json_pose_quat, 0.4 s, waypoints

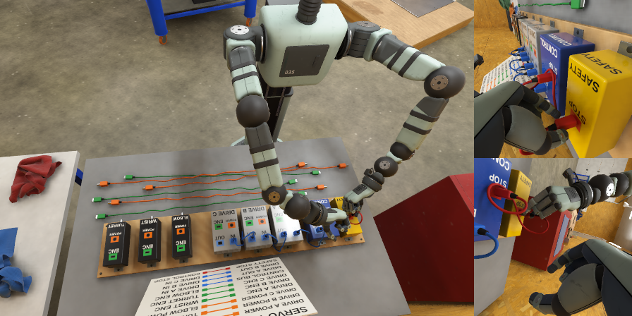R 665 32 1014, 66 38 -65, -46 89 5, 20, tips 13 17 104, 13 62 105, 6 36 62, -8 34 55. L 587 146 916, 67 0 -74, -1 100 0, 7, tips 8 -28 103, 12 -57 106, 5 -38 53, -8 -36 47. Base. Camera 793 -332 1778, -48 10 -87, 13 99 4
{"right": {"position": [0.665, 0.032, 1.014], "rotation": [0.398, -0.204, 0.886, 0.121], "gripper": 0.020, "thumb": [0.013, 0.017, 0.104], "index": [0.013, 0.062, 0.105], "middle": [0.006, 0.036, 0.062], "ring": [-0.008, 0.034, 0.055]}, "left": {"position": [0.587, 0.146, 0.916], "rotation": [0.360, -0.004, 0.933, -0.001], "gripper": 0.007, "thumb": [0.008, -0.028, 0.103], "index": [0.012, -0.057, 0.106], "middle": [0.005, -0.038, 0.053], "ring": [-0.008, -0.036, 0.047]}, "base": [0.000, 0.000, 0.000]}

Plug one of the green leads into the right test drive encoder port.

{"right": {"gripper": 0.021, "index": [0.012, 0.063, 0.105], "middle": [0.006, 0.036, 0.063]}, "left": {"position": [0.587, 0.145, 0.916], "gripper": 0.021, "thumb": [0.012, -0.016, 0.104], "index": [0.012, -0.063, 0.105], "middle": [0.005, -0.037, 0.061], "ring": [-0.008, -0.034, 0.055]}}
